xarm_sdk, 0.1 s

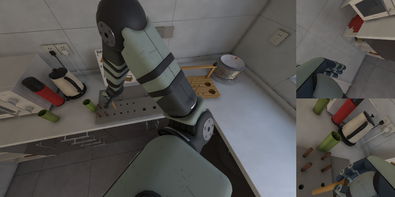R 496 -142 975, -1 0 -100, 99 14 -1, 4, tips 13 31 104, 20 47 105, 5 48 105, -9 36 47. L 410 458 1154, 1 0 -100, -82 -58 0, 81, tips 13 10 103, 18 -89 104, 3 -89 105, -11 -90 102. Base. Head -48 56. Camera 101 -50 1501, 37 -41 -83, -74 -67 0
right.set_servo_cartesian([495.7, -141.9, 974.6, -179.5, -0.1, 97.8])
right.set_gripper_position(43)
right.move_thumb(13.0, 30.7, 104.2)
right.move_index(20.1, 47.0, 104.8)
right.move_middle(4.6, 47.8, 105.0)
right.move_ring(-8.8, 36.4, 46.6)
left.set_servo_cartesian([410.4, 457.5, 1153.8, -179.7, -0.1, -54.7])
left.set_gripper_position(850)
left.move_thumb(12.7, 10.3, 103.3)
left.move_index(17.7, -89.0, 104.3)
left.move_middle(3.3, -89.5, 105.3)
left.move_ring(-10.6, -90.1, 102.1)
base.move(0.0, 0.0, 0.0)
head.move(-48.0, 56.5)

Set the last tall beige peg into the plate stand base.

right.set_servo_cartesian([497.1, -191.6, 985.5, -179.4, -0.1, 92.6])
right.set_gripper_position(0)
right.move_thumb(13.0, 37.5, 102.1)
right.move_index(19.3, 43.8, 103.7)
right.move_middle(4.6, 44.3, 103.1)
right.move_ring(-8.8, 35.7, 47.1)
left.set_servo_cartesian([410.7, 456.8, 1154.0, -179.7, 0.0, -54.7])
base.move(0.0, 0.1, 0.0)
head.move(-47.8, 56.5)
